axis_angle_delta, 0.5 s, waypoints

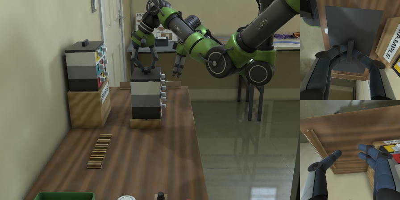R 407 -426 136, 25 0 -97, 2 100 1, 40, tips 0 -29 145, 12 28 147, -12 28 146. L 533 -202 214, -7 -1 -100, 100 -1 -6, 7, tips 0 12 144, 12 -12 146, -12 -12 146. Base. Camera 445 1036 542, 6 -94 -35, -100 -5 -3

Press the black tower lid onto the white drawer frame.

right position: -0.1 0.0 0.0; gripper: 4.0; thumb: 0.0 -0.1 0.1; index: 0.0 0.0 0.0; middle: 0.0 0.0 0.0
left position: -0.1 0.0 -1.7; gripper: 0.0; thumb: 0.0 -2.9 -1.7; index: 0.0 2.3 -1.1; middle: 0.0 2.6 -1.2
base: 0.0 0.0 0.0
